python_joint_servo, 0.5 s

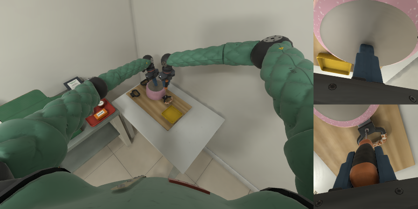R joints 84 18 -114 77 89 -63 -155, 851 -7 949, 0 -1 -100, 59 -81 0, 29. L joints 59 14 -70 44 -94 82 73, 926 78 865, -28 -32 -91, 76 -65 0, 0. Torso joints 912. Base. Head 5 53. Camera 139 6 1661, 59 5 -81, 8 -100 0
right.servo_j([1.465, 0.312, -1.996, 1.350, 1.558, -1.104, -2.706])
right.gripper.move(0.029)
left.servo_j([1.034, 0.247, -1.227, 0.763, -1.647, 1.440, 1.270])
left.gripper.move(0.000)
torso.move(0.912)
base.move(0.000, 0.000, 0.000)
head.move(0.082, 0.934)

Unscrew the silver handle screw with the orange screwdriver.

right.servo_j([1.470, 0.314, -1.989, 1.348, 1.565, -1.110, -1.925])
right.gripper.move(0.000)
left.servo_j([1.028, 0.244, -1.228, 0.758, -1.651, 1.430, 1.267])
torso.move(0.911)
head.move(0.080, 0.932)
